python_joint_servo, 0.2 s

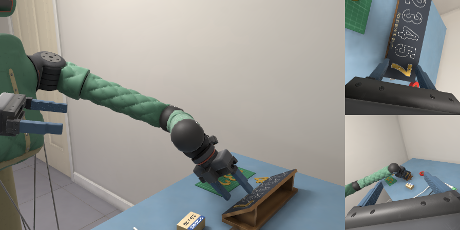R joints 30 33 -4 139 -119 70 12, 647 -177 1154, 69 70 -19, 70 -71 -7, 110. L joints 63 31 -63 98 27 -96 -43, 925 153 898, 59 27 -76, 80 -16 57, 70. Torso joints 599. Camera 1176 -594 1349, -50 82 -29, 86 52 -1
right.servo_j([0.530, 0.582, -0.074, 2.433, -2.081, 1.223, 0.217])
right.gripper.move(0.110)
left.servo_j([1.106, 0.542, -1.095, 1.705, 0.479, -1.679, -0.756])
left.gripper.move(0.070)
torso.move(0.599)

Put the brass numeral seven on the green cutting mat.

left.servo_j([1.103, 0.535, -1.099, 1.687, 0.473, -1.666, -0.758])
